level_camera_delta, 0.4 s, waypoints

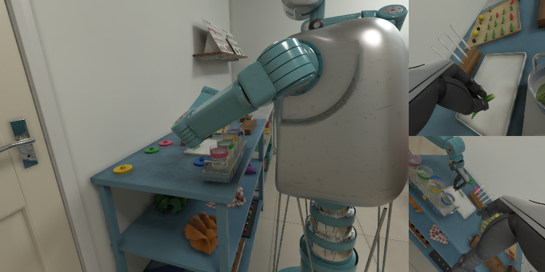R 366 47 1062, 0 100 0, -98 0 17, 96, tips 15 -12 123, 21 106 124, 4 106 125. L 2 285 1004, 12 99 7, 46 1 -89, 4, tips 15 -34 126, 22 -53 127, 4 -53 127. Base. Camera 378, -2 28 96, 100 7 0

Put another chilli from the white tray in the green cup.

R500500500500500500500t500500500 L542443386521500458496t500490497i499506498m500503498 B500500500
